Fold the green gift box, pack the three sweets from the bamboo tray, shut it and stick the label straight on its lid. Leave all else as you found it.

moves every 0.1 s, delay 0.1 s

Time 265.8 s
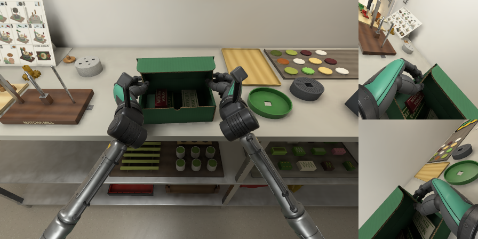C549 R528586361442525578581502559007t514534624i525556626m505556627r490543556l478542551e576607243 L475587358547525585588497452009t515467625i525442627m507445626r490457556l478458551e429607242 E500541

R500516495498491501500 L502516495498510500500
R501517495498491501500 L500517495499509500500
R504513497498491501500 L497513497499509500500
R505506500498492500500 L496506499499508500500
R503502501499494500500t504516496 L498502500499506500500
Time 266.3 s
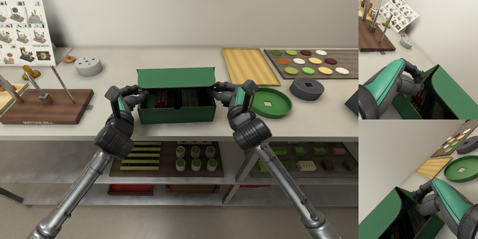C549 R530592359433526570573504568007t516532625i524554625m505555627r490543556l478542551e585605239 L473592355557525578582496442008t515467625i525443626m507444627r490457556l478458551e421606237 E500541

hold
Li498507497
hold
Rt501517495i498494498m500489494
hold
Rt501513497i499495499m500491496
Rt500504499i500498499m500497499
R500500500t500499500i501501500m499500500
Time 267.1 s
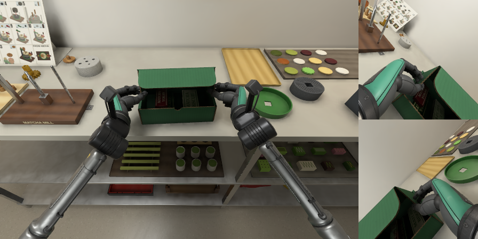C549 R531592359432526569572504569008t516531625i523554625m506554626r490543556l478542551e586604239 L473592355558526577581496441008t515467625i524444626m507444627r490457556l478458551e420605237 E500541

Rt500499500i500502500m500501500
R501500499t501498500i500502500m500502500 Li499505498
R502499498t501498500i500503500m500503500
R505498496t500495500i500507500m500508500r500499501l500499501
R508496492t499492499i501512500m500513499r500500503
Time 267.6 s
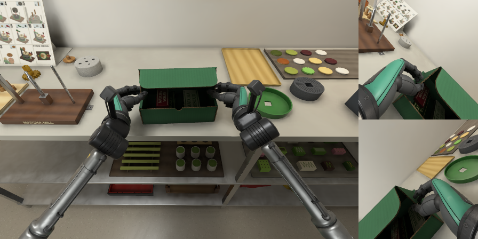C549 R531592358431526568571504570014t516528626i524557625m505557626r490543556l478542551e587604238 L473592355558526577580496441007t515466625i524445625m507444627r490457556l478458551e420605237 E500541

R512495488t499489499i500518500m501516499r500499505l501498505e515494490 Lm498511495
R514495487t499486499i500518500m501517499r500497505l501499503
R517494488499500499500t500486499i499516500m501516500r500498505l501499506
R528490497497500490500t500489499r500499504
R538486505495500479500t501493499m500505500l500499504
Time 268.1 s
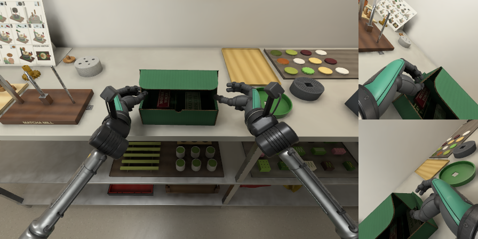C549 R539589352432528567571504570057t515510624i524582625m506581626r490540563l479539557e594601233 L474592355559526577580496440004t516465624i524446625m506446626r490457556l478458551e420605237 E500541

R533481508496497473500t500499500r500500502l500500502e543461521
R519478507499493472500t500503501e535461521 Lt499486496i500502500
R504476506503490473500r500500501e525467520
R494474504505487474500t500502500
R489474503506486474500
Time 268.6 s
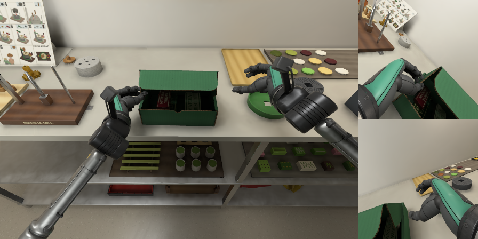C549 R549578356448560560554469578060t515509625i523584625m506584625r490540566l478539560e614581244 L474593355559526577580496440004t515465625i524446626m506446626r490457556l478458551e419605237 E500541

R487473503506486473500
R486474503506486473500
R486475502506486474500
R482476502505485474500
R476478501504485474500
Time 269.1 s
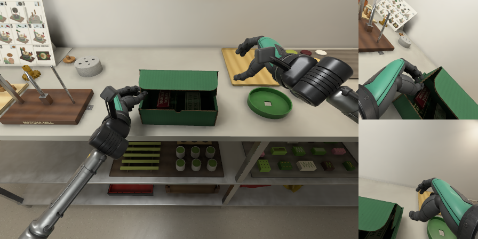C549 R543566357466576556511444582060t515509624i523584625m506584625r490540566l478539560e617569255 L474593355559526577580496440004t515465625i524446626m506446626r490457556l478458551e419605237 E500541

R467481500503485474500
R460484499501485475500
R454488499499488480500 Lt498486495
R451493499497491486500e467494540
R449499499495495492500e463497537
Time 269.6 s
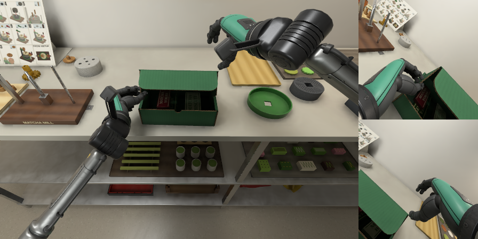C549 R522559356486585551471448580060t515509624i523584625m506584625r490540566l478539560e605565275 L474593355559526577580496440004t515465624i524446626m506446626r490457556l478458551e420605237 E500541

R448501499494498497500e458499534
R447503499494500499500e455500530
R447503499493500500500e454498527
R448507500488500500500e451494525
R452513501482500499500
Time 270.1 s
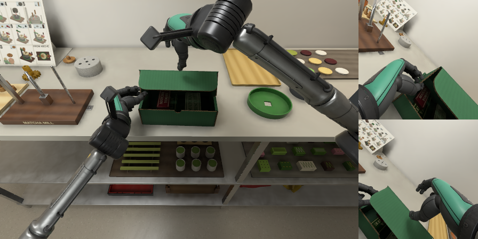C549 R498560356488591540468458585060t515509624i523584625m506584625r490540566l478539560e587564288 L474593355559526577580496440004t515464624i524446626m506446626r490457556l478458551e420605237 E500541

R470520499481500499500
R490528495481500499500
R501532493481500500500
R502530494482500500500
R501520496489500499500 Lt498489496i500501499
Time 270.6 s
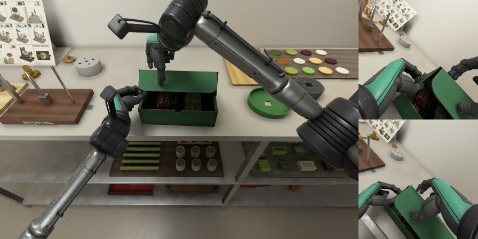C549 R487573352489599507467490594060t515509624i523584625m506584625r490540566l478539560e571564293 L473593355559526577580496440004t515464624i524446626m506446626r490457556l478458551e419605237 E500541

Lt498491497m500508496
Lt501489497m500509496
Ri500497500 Lt502490497m500507496
Ri500496501m500498500 Lt502492498m500506497
Rt500501501 L500497500t501497499i499500500m500502499
Ri500495501 Lt501500500i500499500m500499500
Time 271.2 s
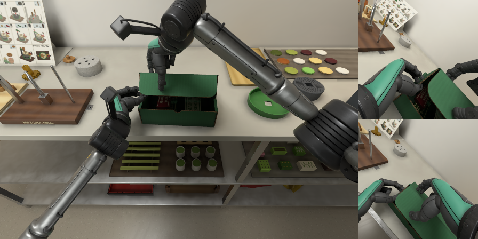C549 R487576352490599501468495595062t515509624i523586625m506585625r490540566l478539560e570564293 L474593355559526577580496440005t510466624i524446625m506446626r490457556l478458551e419605236 E500541

L499497499t501501500i500498500m500498500
Rt500504500i500498500m500498500 Lt502501500i501498500m500497500
Rt500507499i500497500m500497499r500500498l501500498 L497499498t502501500i500497500m500497500
Rt500507499r500500497 L495500495t503504500i500494500m499493500r500501501l500501501
R502502500499501500500l501500497 L492498490t504509500i500489501m500487500r500503503l500500503e489496492
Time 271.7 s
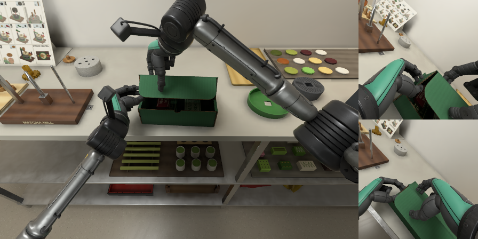C549 R487577351490599500467496594055t516513624i524585626m506583625r490540564l479539558e570565293 L473592354559526576580496440015t511472625i524441625m506442626r490458556l478458551e418605236 E500541

R503501499500503500500t500506500i499495500m500496500r500501497 L490496486t505515499i500484501m500483500r500502506l500501503e485494489
R504501499500504500500l500500498 L488495485t504520498i500482500m500482500l501502506
R505500498500504499500m500496500r500500497l500500498 L486494486499500501500t502520499i500482500m500483500r500500503l501502503
R506500498500504499500i500496500m500496500r500501498l500501498 L473490494496501510500t500513500i500484500m500485500r500500502l500500503
R505500498500504500500t499500500 L462487504493501521500t499504501r500500502l500500502e458471514
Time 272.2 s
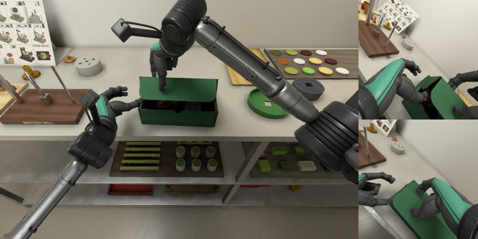C549 R489577351490600501473497596047t516519624i523582626m506580625r490541561l479539555e571565293 L466590347559528576580496440062t516495624i524418626m506418626r490460562l479460557e412602231 E500541

R504501499500504500500t499499500l500501500 L465489511491503527500r500500502
R503501499500504500500t499498500i500499500m500499500r500500502l500500501 L476493513491505528500r500500502
R503501499r500499502l500499502 L487496513491507528500t500499500r500500502l500500501
Rt500498500r500499503 L495498511492509528500
Rl501499502 L499499511492510528500l501501501
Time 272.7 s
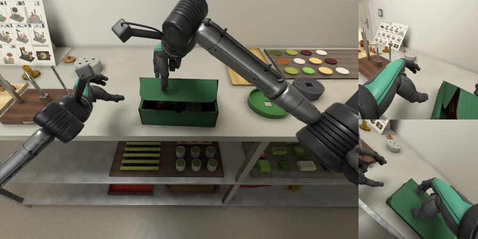C549 R491577350490599502478496598047t515517624i524580626m506579625r490541562l478540556e572566292 L452587353542564565569524432070t515496624i524411626m506411626r490460565l478460559e395588241 E500541

Rr500500502 L500500511491509528500
Rt500499500 L500501512491509529500e499484528
Rr500500501l500500501 L501501512492510528500
L501501512492510528500
Rr500500501 L502502511492509528500
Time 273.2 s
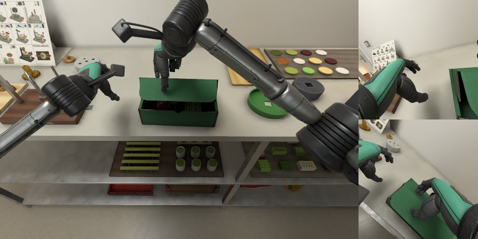C549 R491577350490599502478496598049t515516624i524580626m506579625r490541564l479539558e572566292 L451589359509588547534541416070t515496624i524411626m506411626r490460566l479461560e394578257 E500541

L501502512492509528500
L501503512492510528500
L502503511492510528500
L503504511492510527500
Rl500500501 L504504512491512522500
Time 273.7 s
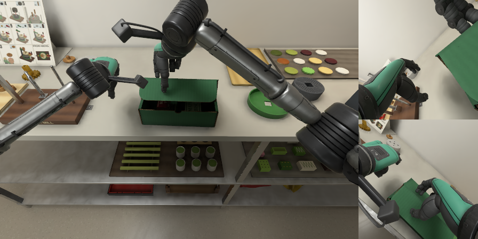C549 R491577350490599502478496598049t515516624i524580626m506579625r490541565l479539558e572566292 L450591365470588536497537407070t515496624i524411626m506411626r490460566l479461560e400574269 E500541

L504505514489516516500
L505505516487521507500
L507505518485524499500e498485509
L508505519484526495500
L509505520484526494500
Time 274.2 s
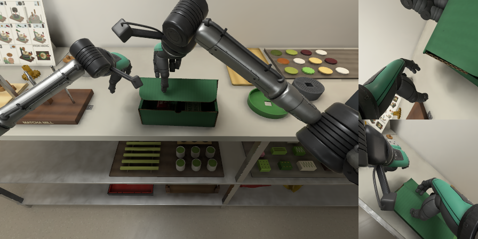C549 R491577350490599502478496598049t515516624i524580626m506579625r490541565l478539559e572565292 L452594372469591527462514408070t515496624i524411626m506411626r490460566l479461560e401569274 E500541

Ri500501500 L510505520484526494500
L511505520484526494500
L510505520485525494500
L510506518486524494500
L511506514488520495500
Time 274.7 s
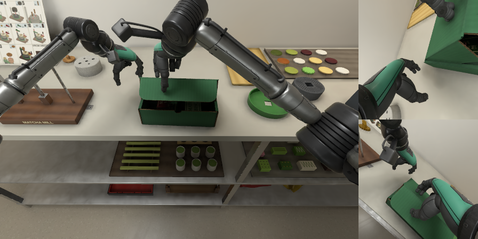C549 R491577350490599501478496598049t515516624i524581626m506579625r490541565l478539559e572566292 L459597383488599507423495437070t515496624i524411626m506411626r490460566l479461560e416561289 E500541

L512505510491515497500
Rm500500501 L512505509493513498500
L519506505494510498500
Ri500499500 L535508498
L538509494
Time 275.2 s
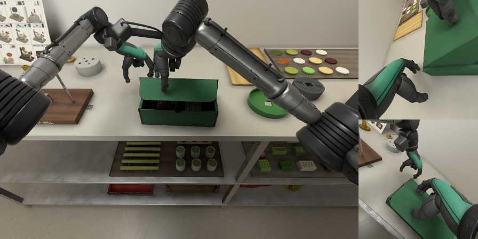C549 R491577350490599501478496598050t515516624i524581626m506579626r490541565l478539559e571565292 L470600385493600496411492455070t515496624i524411626m506411626r490460566l479461560e436552297 E500541

L524506493500500501500
L510503493
L504503493
L503503493
hold
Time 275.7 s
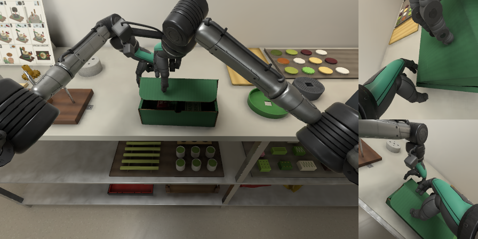C549 R491577350490599501478496598050t515515624i524581626m506579626r490541565l478539559e572566292 L477603382492600496411491455070t515496624i524410626m506411626r490460566l479461560e435557296 E500541

hold
hold
R497500500 L501500498
R495501500501499500500 L501500498500499500500i500501499
R497504500507499502500 L500500498
R500509501513499505500
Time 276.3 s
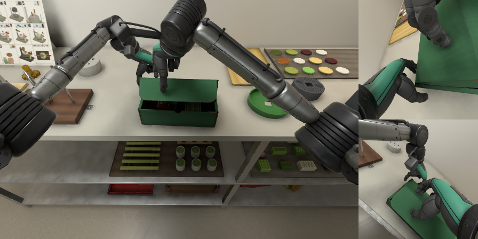C549 R489577350490599503477495597050t515515624i524580626m506579626r490541565l478539559e572566292 L477603381492600496412491454070t515496624i523411625m506411626r490460566l479461560e434558295 E500541

R501514504514499505500t500495500i500504500m500505500
R502517509510500504500t500501500i500499500m500499500
R501517514503500501500t500498500i500501500m500502500r500499501e504504496
R501516516497501499500t499498500i500502500m500503500e496497502 Li501502501
R500510512496501499500t499498500r500500501
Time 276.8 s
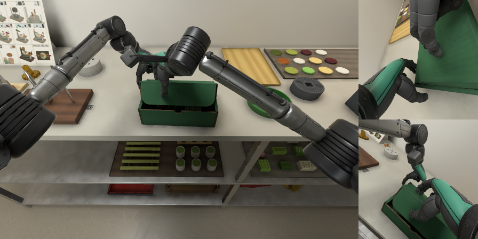C549 R489584354484597518477479595055t516511624i524581626m506580626r490540565l478539559e576571289 L477603381492600496412491454071t515496624i523410625m506411626r490460566l479461560e433558295 E500541

hold
Rt498504500 Li502503501
Rt498506500 Li502503500
Rt498507500
Rt498508500
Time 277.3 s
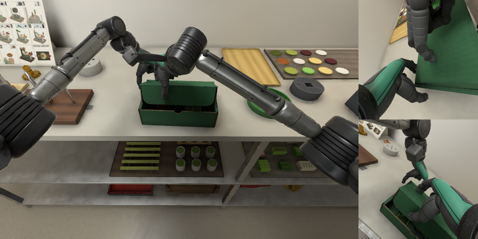C549 R489586356485598514478483596065t516504624i524584626m506584626r490540566l478539559e575571289 L477603381492600496412491454070t515496624i523410626m506411626r490460566l479461560e433558295 E500541

Rt497509500
Rt497509500
Rt497509500
Rt498509500
Rt498509500
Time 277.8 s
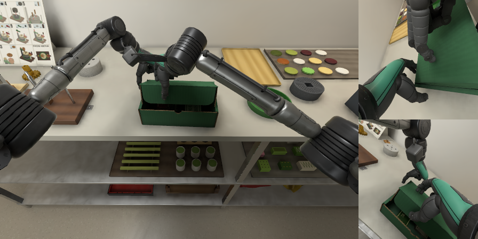C549 R489586356485598514478483596062t515507624i524584626m506584626r490540566l478539559e575571289 L477603381492600496412491454070t515496624i524410625m506411626r490460566l479461560e434558295 E500541

Rt498509500
Rt498509500 Li502503501
Rt498509500
Li502504500
hold
